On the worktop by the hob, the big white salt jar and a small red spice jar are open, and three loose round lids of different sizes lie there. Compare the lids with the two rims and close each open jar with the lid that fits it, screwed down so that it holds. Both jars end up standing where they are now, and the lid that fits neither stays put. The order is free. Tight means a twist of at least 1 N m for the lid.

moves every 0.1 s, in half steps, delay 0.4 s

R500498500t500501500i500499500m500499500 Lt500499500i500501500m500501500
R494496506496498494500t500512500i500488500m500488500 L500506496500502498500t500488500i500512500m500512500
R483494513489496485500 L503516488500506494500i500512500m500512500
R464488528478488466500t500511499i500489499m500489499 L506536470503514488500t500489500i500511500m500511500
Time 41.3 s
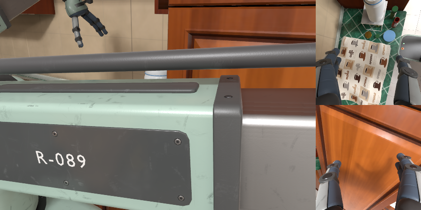C520 R577528338518517597592462490126t500425646i512574647m488574647e542520285 L438518486542590506466522408126t500575645i512426647m488426647e406474461

R441482544464480445500t500507499i500490499m500490499 L509558453503522482500t500493499i500511499m500511499
R420476561449466424500t500506500i500489500m500489500 L513582431506530472500t500494500i500511500m500511500
R405472574438454408500t500506500i500488500m500488500 L518602415506534466500t500494500i500511500m500511500
R396468581431438399500t500506500i500488500m500488500 L523614405507536460500t500494500i500505500m500505500
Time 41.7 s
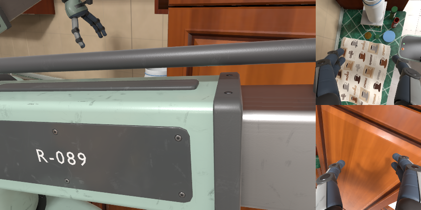C520 R576528339517519597591458492109t500436646i512562647m488562647e542519285 L438520485544590506465523409110t500564646i512437647m488437647e405475460

R392468585429426399500t500507500i500488500m500488500 L527620402505534458500t500493500i500504500m500504500
R390470587430416403500t500508500i500488500m500488500 L531622402503530456500t500500501i500501500m500501500
R388472591432408411500t500509500i500489500m500489500 L533624404501526456500t500496501i500508500m500508500
R383478594433404421500t500509500i500495500m500495500 L536626408497518456500t500497500i500501500m500501500
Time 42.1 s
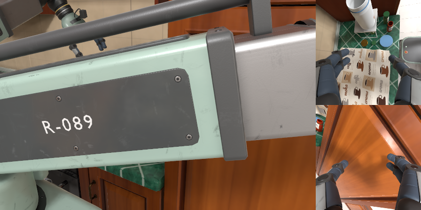C520 R564525348512539591565427523089t500444646i512550647m488550647e534509294 L441533474557582500455531416090t500557646i512449647m488449647e401488453

R379482598437402431500t500509500i500496500m500496500 L540628413489508457500t500495499
R375492600442408444500t500509500 L546630419477496458500t500492499i500504500m500504500
R371500601447414454500t500502500i500497500m500497500 L549632423465486461500t500499499i500499500m500499500
R371512601454428465500t500509499i500491499m500491499 L555634432452478465500
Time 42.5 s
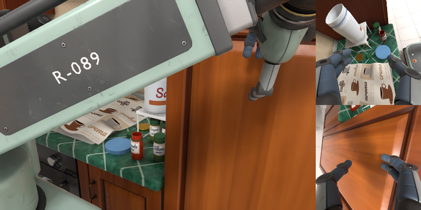C520 R546521361503568573502427568066t500453646i512536647m488536647e523493313 L446552458574566491451544425082t500553647i512454647m488454647e396512441

R371522603460440473500t500504500i500497500m500497500 L560636438438472468500
R373534604465454480500t500512498i500493499m500493499 L562630446432470473500
R377544604469466486500t500500501i500505500m500504500 L559620454429470477500
R382556606473478490500t500498500i500505500m500505500 L550598465439474482500
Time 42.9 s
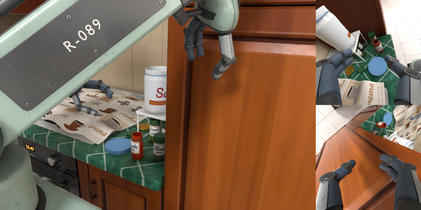C520 R523521379498590544441464572053t500462646i512532647m488532647e507481342 L455575444589543485465543416077t500548645i512454647m488454647e395544429

R390564607478490493500 L538572477455480487500
R400572609482500495500t500498500 L523544488470488492500
R408580612484510497500 L513520493
R418586615486518499500
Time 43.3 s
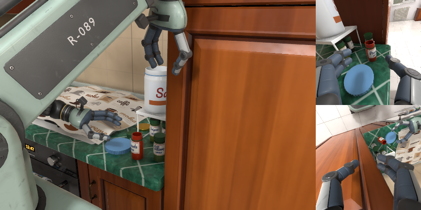C520 R506527393499596527424482563045t500468645i512530646m488530646e495482358 L464593437596526487483516403079t500549645i512453647m488453647e398563424

R428592617488524501500
R440596620492530501500
R450600621494536504500
R459602624494542504500
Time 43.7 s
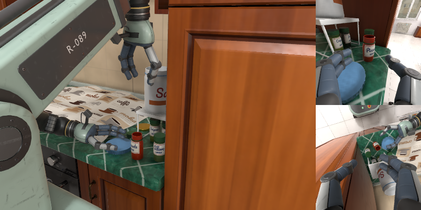C520 R490539410502599516424491564052t500465645i512534646m488534646e481489377 L468600434598519490490500401079t500549645i512453647m488453647e401575420

R465604624496544506500
R473606624496548506500
R477608625496550506500
R481608625496552506500
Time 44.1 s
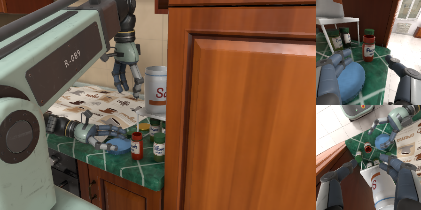C520 R479556431504600509438495578052t500465645i512534646m488534646e471502402 L468600434598519490490500401079t500549645i512453647m488453647e401575420

R483608625496552506500
R486602617496550506500
R489592607496546506500
R492574588496538504500
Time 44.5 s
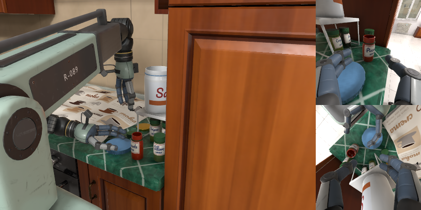C520 R475571448503600505458497591052t500465645i512534646m488534646e469512418 L468600434598519490490500401079t500549645i512453647m488453647e401575420

R495554566498528504500
R497532540498518502500
R499516520
hold
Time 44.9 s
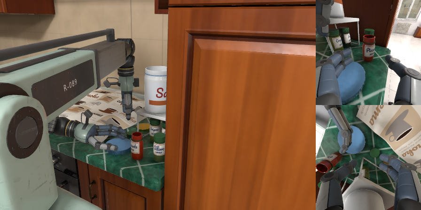C520 R473588467501600501484499599052t500465645i512534646m488534646e469526439 L468600434598519490490500401079t500549645i512453647m488453647e401575420

hold
hold
R500498498
hold
